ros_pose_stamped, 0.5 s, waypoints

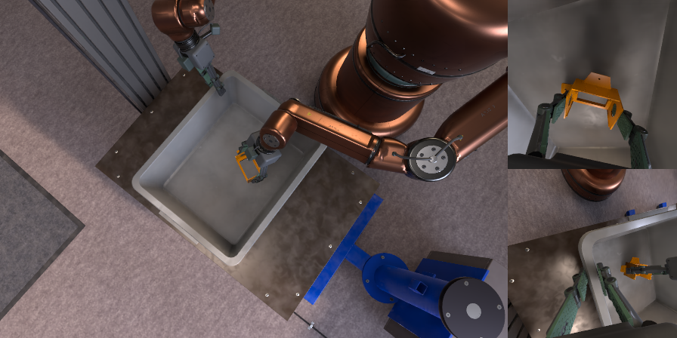R 607 -424 627, 1 38 -93, 1 93 38, 23. L 733 -200 525, 29 -14 -95, 44 90 0, 91. Camera 887 -67 1485, -16 -12 -98, -60 80 0
right_pose: {position: {x: 0.6075, y: -0.4244, z: 0.6268}, orientation: {x: 0.007, y: 0.981, z: 0.193, w: 0.003}}
right_gripper: {position: 0.0234}
left_pose: {position: {x: 0.7329, y: -0.1999, z: 0.5253}, orientation: {x: 0.223, y: 0.961, z: -0.036, w: 0.160}}
left_gripper: {position: 0.0911}

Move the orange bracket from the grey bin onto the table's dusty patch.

right_pose: {position: {x: 0.6070, y: -0.4249, z: 0.6260}, orientation: {x: 0.007, y: 0.981, z: 0.193, w: 0.002}}
right_gripper: {position: 0.0001}
left_pose: {position: {x: 0.7330, y: -0.1990, z: 0.5727}, orientation: {x: 0.223, y: 0.961, z: -0.036, w: 0.159}}
left_gripper: {position: 0.0818}
